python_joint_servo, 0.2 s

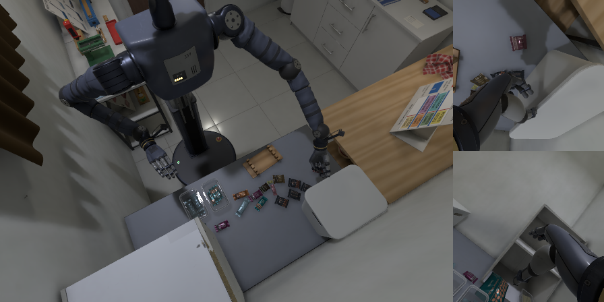R joints -53 38 -12 131 -109 -33 122, 325 -234 337, 79 4 -62, 61 13 78, 96, tips 15 -12 123, 21 106 124, 4 106 125, -13 107 122, -28 104 102. L joints 43 40 -63 46 -88 26 -35, 685 382 185, 91 -33 -24, 22 -8 97, 30, tips 14 -24 125, 24 -69 126, 6 -69 125, -10 -40 66, -21 -39 60. Torso joints 925. Base. Camera 744 -189 1274, -36 20 -91, 54 84 -3
right.servo_j([-0.920, 0.666, -0.215, 2.278, -1.895, -0.582, 2.124])
right.gripper.move(0.096)
right.move_thumb(0.015, -0.012, 0.123)
right.move_index(0.021, 0.106, 0.124)
right.move_middle(0.004, 0.106, 0.125)
right.move_ring(-0.013, 0.107, 0.122)
right.move_little(-0.028, 0.104, 0.102)
left.servo_j([0.743, 0.690, -1.097, 0.803, -1.534, 0.452, -0.618])
left.gripper.move(0.030)
left.move_thumb(0.014, -0.024, 0.125)
left.move_index(0.024, -0.069, 0.126)
left.move_middle(0.006, -0.069, 0.125)
left.move_ring(-0.010, -0.040, 0.066)
left.move_little(-0.021, -0.039, 0.060)
torso.move(0.925)
base.move(0.000, 0.000, 0.000)

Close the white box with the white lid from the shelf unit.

right.servo_j([-0.917, 0.664, -0.214, 2.278, -1.891, -0.578, 2.120])
left.servo_j([0.748, 0.677, -1.093, 0.781, -1.527, 0.457, -0.632])
left.gripper.move(0.028)
left.move_thumb(0.015, -0.025, 0.124)
left.move_ring(-0.010, -0.040, 0.065)
left.move_little(-0.021, -0.039, 0.059)
